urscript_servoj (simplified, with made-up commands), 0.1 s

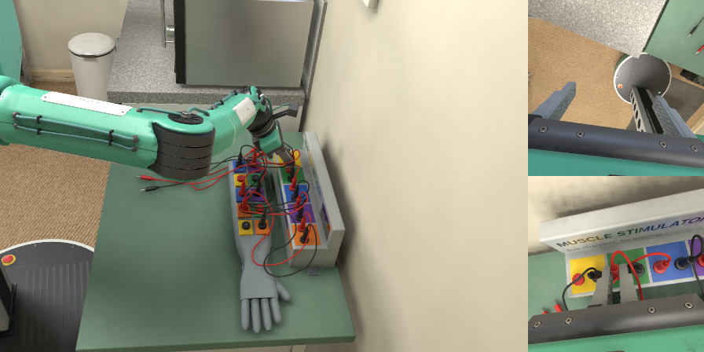R joints 88 28 -110 86 51 -61 86, 757 -160 119, 59 -10 -80, -19 -98 -1, 11. L joints 117 77 -79 137 -57 110 -114, 321 328 412, 0 0 -100, 0 -100 0, 110. Torso joints 674. Camera 332 -1048 931, 28 69 -67, 95 -29 10
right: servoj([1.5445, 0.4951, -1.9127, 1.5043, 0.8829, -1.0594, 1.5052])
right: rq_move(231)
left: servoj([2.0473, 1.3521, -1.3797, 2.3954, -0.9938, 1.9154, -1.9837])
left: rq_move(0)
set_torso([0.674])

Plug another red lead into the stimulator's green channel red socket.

right: servoj([1.5421, 0.5013, -1.9124, 1.5257, 0.8745, -1.0708, 1.5197])
right: rq_move(255)
left: servoj([2.0445, 1.3528, -1.3817, 2.3964, -0.9973, 1.9136, -1.9852])
